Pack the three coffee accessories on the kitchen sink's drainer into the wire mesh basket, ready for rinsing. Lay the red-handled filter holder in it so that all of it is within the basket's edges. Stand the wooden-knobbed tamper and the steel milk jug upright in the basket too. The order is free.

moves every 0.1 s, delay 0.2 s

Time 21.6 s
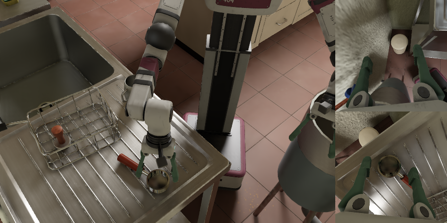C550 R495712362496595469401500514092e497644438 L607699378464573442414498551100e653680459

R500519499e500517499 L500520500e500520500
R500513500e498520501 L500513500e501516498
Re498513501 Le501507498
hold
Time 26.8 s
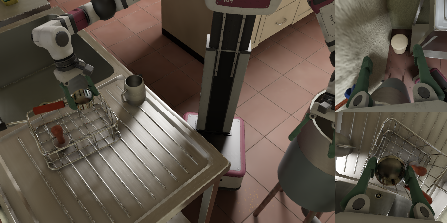C550 R434693424524595480434501425068e449646487 L606696378464573442414498551100e653678459

R501542501
R501541500
R500532500
R500520500
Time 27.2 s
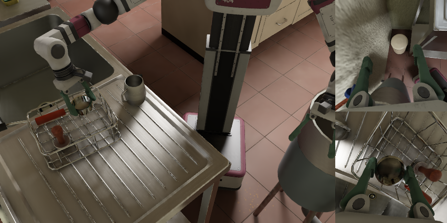C550 R432709426525595482441501419068e453653484 L606697378464573442414498551100e653678459

R501512501
R501506500
R500502500
hold
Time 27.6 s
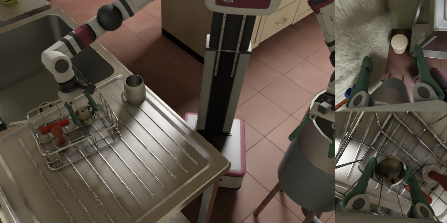C550 R432719426525595482441500419068e455655482 L606696378464573442414498551100e653678459

hold
hold
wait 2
R500497501
hold
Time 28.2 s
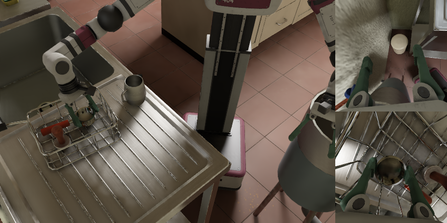C550 R432719426525595482441500419068e455655482 L606696378464573442414498551100e653678459

hold
hold
R501499500500500500518
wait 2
R500498501
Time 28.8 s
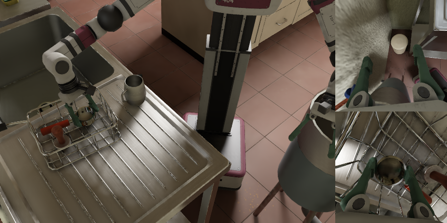C550 R432719426525595482441501419068e455655481 L606696378464573442414498551100e653678459

hold
hold
hold
hold
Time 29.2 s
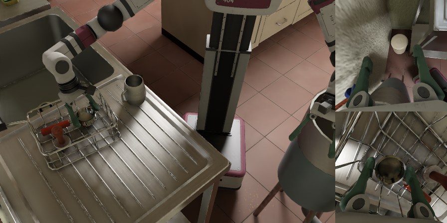C550 R432719426525595482441500419084e454655482 L607696378464573442414498551100e653678459

hold
hold
hold
hold
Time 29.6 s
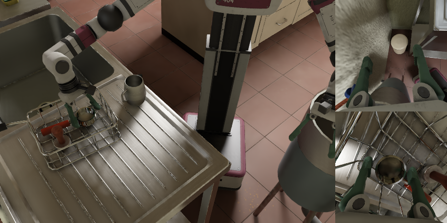C550 R432719426525595482441500419086e454655482 L607696378464573442414498551100e653678459

hold
R500501500
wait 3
R500490500
R500479500
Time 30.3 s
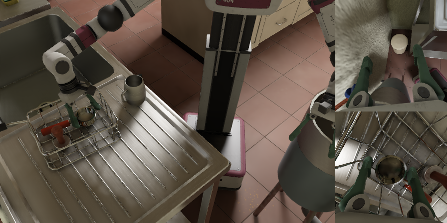C550 R432719426525595482441500419086e455655482 L607696378464573442414498551100e653678459

R500467500
R501459500499501499514
R503460501497503498500
R506467503495506496500
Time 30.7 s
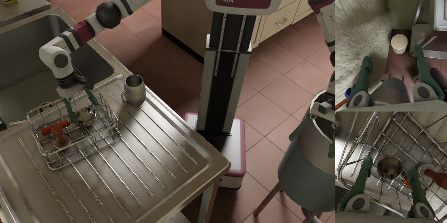C550 R432708426525595482440500420086e451651486 L607696378464573442414498551100e653678459

R512476508492509494500
R520484513489510492500
R526490517489511491500
R528494518489511491500
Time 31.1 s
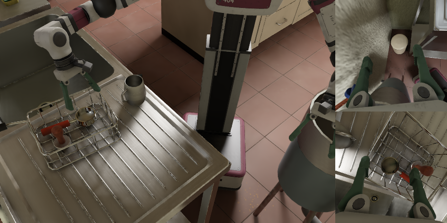C550 R436695428527591470432496427100e447648501 L607697378464573442414498551100e653678459

R528497517490511491500
R527499516491510491500
R526500514491510492500
R525501514491510493500
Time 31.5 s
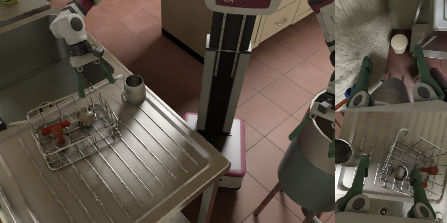C550 R448693436531582452421495439100e445640521 L606696378464573442414498551100e653678459

R525500514492510494500
R526500515492510494500
R528501518491511494500
R528500521491512494500
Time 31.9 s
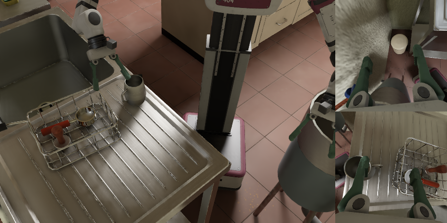C550 R459693442530572438412496453100e447631533 L607696378464573442414498551100e653678459

R524499522491513495500
R519498520492513496500
R511499514495510497500
R504502506497506498500
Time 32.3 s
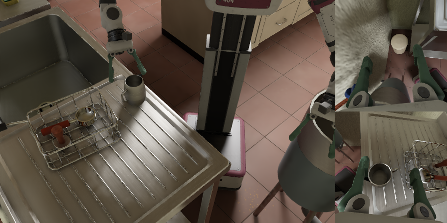C550 R471693451522561424404498471100e453633548 L607696378464573442414498551100e653678459

R501502501498503499500
hold
hold
R500500500
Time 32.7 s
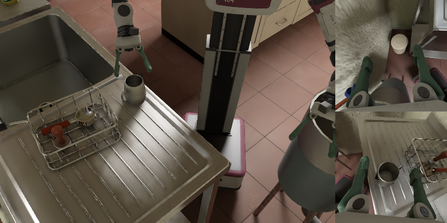C550 R473693453517556419402500479100e457637552 L607696378464573442414498551100e653678459

R500500500
R500502499
R500505499
R500511498
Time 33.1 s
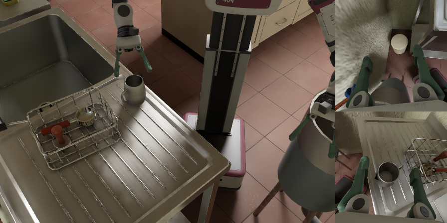C550 R473693453517557419402500479100e457637552 L607696378464573442414498551100e653678459

R500516497
R500523496
R501526496
R501522497
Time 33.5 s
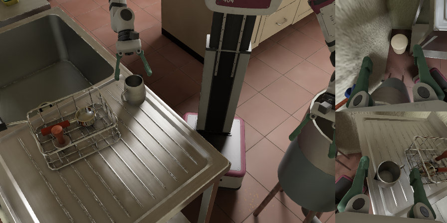C550 R473699452517556419402499479100e460647552 L607696378464573442414498551100e653678459

R500516498501500500460
R500510498501500500460
R500506499501500500460
hold
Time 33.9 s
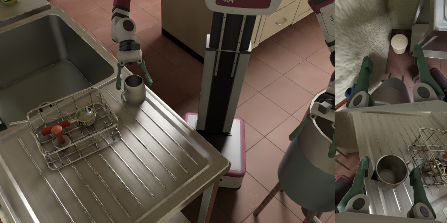C550 R473708451517557419402500479100e465657551 L607696378464573442414498551100e653678459

R500501500500500500460
R500500501500500500460
R500499501500500500460
R501499500500500500490
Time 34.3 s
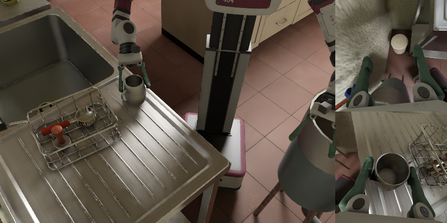C550 R473709450517557419402500479074e465657551 L607696378464573442414498551100e653678459

R501499500500500500490
R500499500500500500490
hold
hold
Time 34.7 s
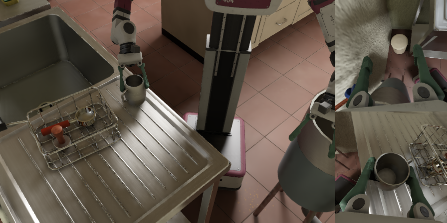C550 R473709451517557420402500479072e465657551 L607696378464573442414498551100e653678459

hold
hold
R500494501
R500488500
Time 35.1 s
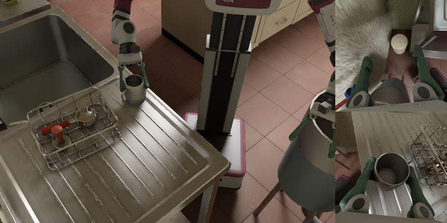C550 R473709450517557420402500480072e465657551 L607696378464573442414498551100e653678459

R500483499500499500500
R500479498
R499482496500499500500
R499487494
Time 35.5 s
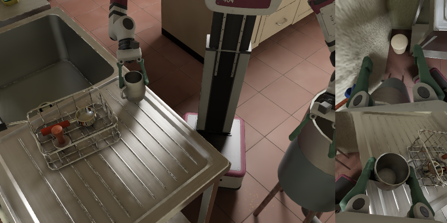C550 R473701450518557420402500478072e459648550 L607696378464573442414498551100e653678459

R500493496
hold
R500499501499500500500
hold
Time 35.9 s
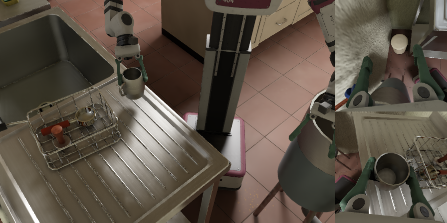C550 R472699449518557420402500478072e456644547 L607697378464573442414498551100e653678459

hold
R498494494500499500500
R496487486500498500500
R494479477501497500500
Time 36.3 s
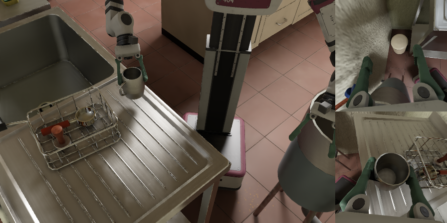C550 R472697447519557420403500477072e456644547 L607696378464573442414498551100e653678459

R492472470501497499500
R488470465500497500500
R485471463499496500500
R479478463498496500500
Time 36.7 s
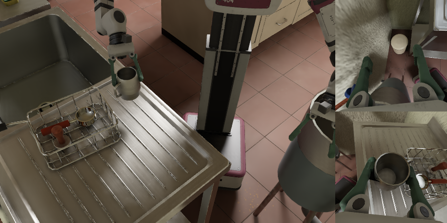C550 R468687435523558422404501472072e447635534 L607696378464573442414498551100e653678459

R472486464498496500500
R467494464499497500500
R465499465500498501500
R465500466
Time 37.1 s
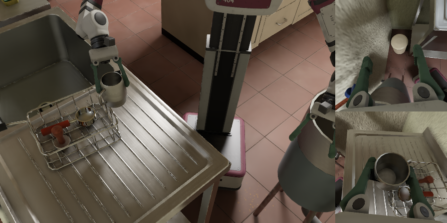C550 R454680417529556423406501466072e447645521 L607696378464573442414498551100e653678459

R467501469500500501500
R474505476500500501500
R481512484500500501500
R489526492
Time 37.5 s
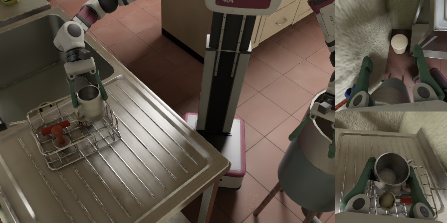C550 R442681406530557423407501464072e449654503 L607697378464573442414498551100e653678459

R496538498
R500542501
R500540502
R500531501
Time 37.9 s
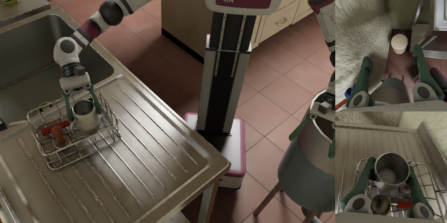C550 R440696404530557423407500464072e454662497 L607696378464573442414498551100e653678459

R500521500
R500512501
R500507501
hold
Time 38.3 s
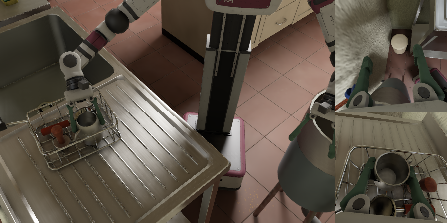C550 R440707404530557423407500464072e458667494 L607696378464573442414498551100e653678459

hold
hold
R500501500500499500523
hold
hold
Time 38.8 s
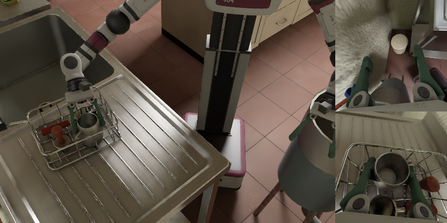C550 R440708404530557423407500464072e458667493 L607696378464573442414498551100e653678459

hold
hold
hold
hold
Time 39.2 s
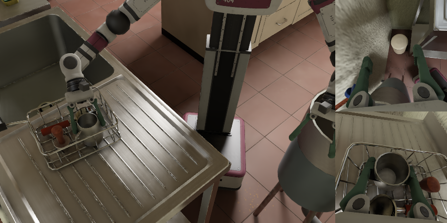C550 R440708404530557424407500463080e458667493 L607696378464573442414498551100e653678459

hold
hold
hold
R500492500
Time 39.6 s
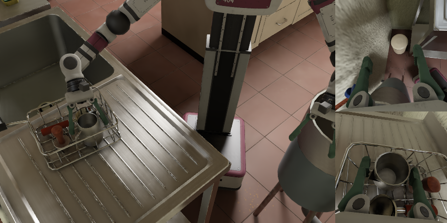C550 R440708404530557424407500463095e458667493 L607696378464573442414498551100e653678459

R500484500
R500474501
R500466502
R498461508
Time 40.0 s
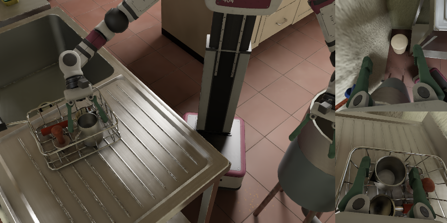C550 R440701404530557424407500464095e456664496 L607696378464573442414498551100e653678459

R495461515
R492465519
R492471521
R493480518
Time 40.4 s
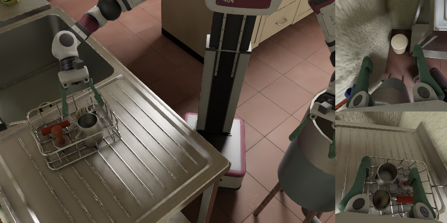C550 R438685410530557424407500464095e449655504 L607696378464573442414498551100e653678459

R495487512
R498494506
hold
R500500499
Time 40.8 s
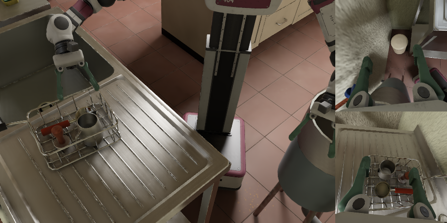C550 R435678416530557424407500464095e447648510 L607696378464573442414498551100e653678459

hold
hold
hold
hold
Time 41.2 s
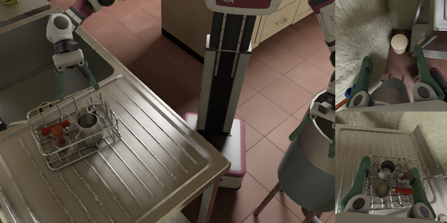C550 R435678415530557424407500464095e447648510 L607696378464573442414498551100e653678459

hold
hold
hold
hold
